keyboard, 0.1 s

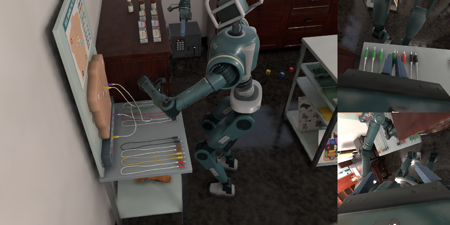R 43 851 1585, -10 80 -59, 3 60 80, 110. L -55 1211 1413, 64 77 6, -1 8 -100, 10. Base. Camera 2028, -3 68 73, 100 4 0

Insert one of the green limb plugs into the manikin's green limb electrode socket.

L> a10 r20 s11 i4 e6 j4 x10
